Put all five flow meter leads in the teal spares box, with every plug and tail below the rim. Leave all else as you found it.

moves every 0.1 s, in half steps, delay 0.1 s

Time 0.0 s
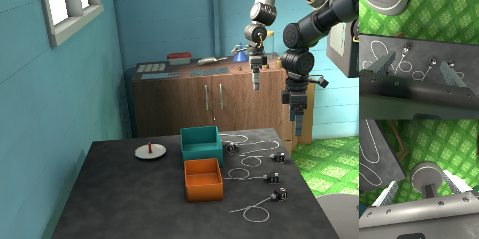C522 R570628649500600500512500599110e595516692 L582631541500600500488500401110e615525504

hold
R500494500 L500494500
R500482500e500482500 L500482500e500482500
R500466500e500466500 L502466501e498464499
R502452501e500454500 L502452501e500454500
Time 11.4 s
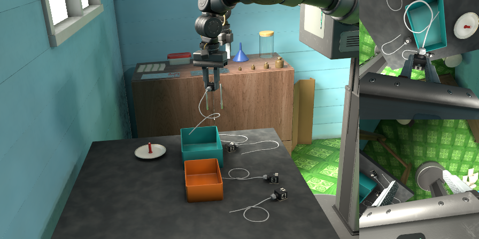C522 R540608679500600500549500587110e558503728 L514607587501600501406501534027e557519547

L429498540499438502500e475512583
L454500526499458502500
L472500514500474503500
L486500505
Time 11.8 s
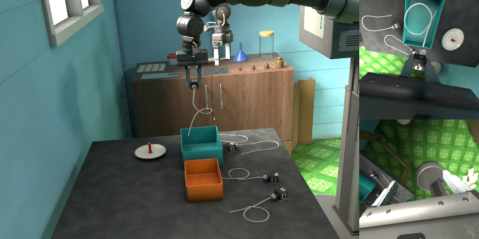C522 R540608680500600500549500587110e558503728 L504607594501600500400501502027e554520559

L496500499500496500500
hold
hold
hold
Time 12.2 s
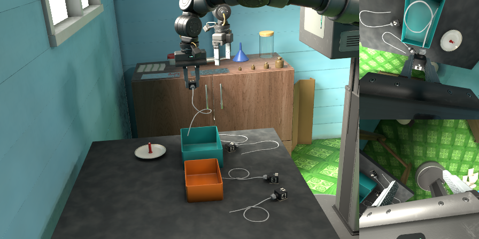C522 R540608679500600500549500587110e558503728 L503607594500600500400500498027e553521561

hold
hold
hold
hold
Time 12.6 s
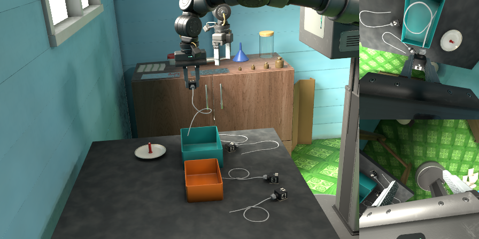C522 R540608679500600500549500587110e558503728 L503607594500600500400500499027e553521561

hold
hold
hold
hold
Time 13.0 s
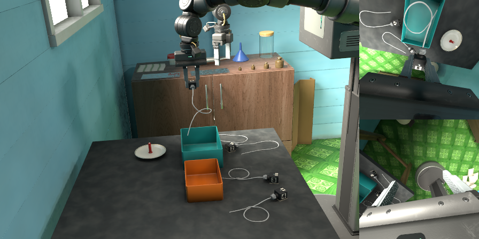C522 R540608679500600500549500587110e558503728 L503607594500600500400500499027e553521561

hold
L502514501
L500532503
L500564503499502502500
L498592499
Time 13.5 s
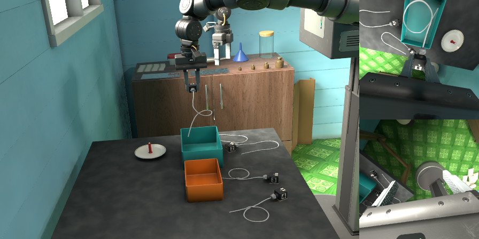C522 R540607680500600500549500587110e558503728 L503611594500600500400500499027e552523561

L492616494
L483628490
L481630489
L483630490
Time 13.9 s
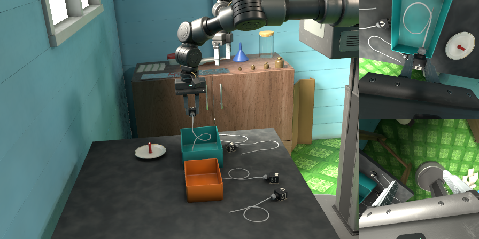C522 R540608679500600500549500587110e558503728 L500636593500600500400500499027e550539564

L490620493
L497606498
L498574499
L499546502502500501512
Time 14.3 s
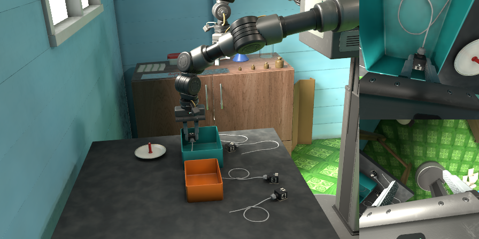C522 R540608679500600500549500587110e558503728 L499662591500600500400500499027e550562572

L500520500
L500506500
hold
L500496500
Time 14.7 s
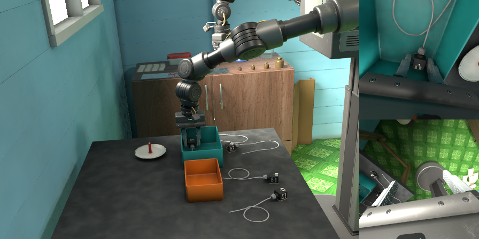C522 R540608679500600500549500587110e558503728 L499665591500600500400500499039e551564573

L500478500
L500454500
L500418500
L507396497498504499511
